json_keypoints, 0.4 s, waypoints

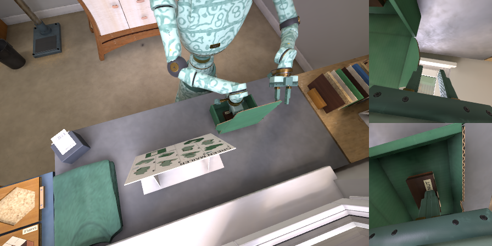R 483 -4 51, 1 14 -99, -100 1 -1, 0. L 553 197 168, 82 -22 -53, 26 97 0, 35. Base. Camera 788 -372 872, -35 11 -93, 29 96 0
{"right": {"points": [481.0, -21.0, 170.2, 492.5, -3.9, 51.5, 472.5, -3.7, 51.3]}, "left": {"points": [454.5, 223.1, 231.1, 560.1, 223.8, 167.9, 546.1, 170.6, 167.7]}, "base": [0.0, 0.0, 0.000]}

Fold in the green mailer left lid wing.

{"right": {"points": [480.5, -22.6, 158.7, 491.2, -5.1, 40.1, 471.2, -5.0, 40.0]}, "left": {"points": [445.8, 210.8, 229.8, 549.5, 192.2, 166.1, 525.5, 141.8, 166.1]}}
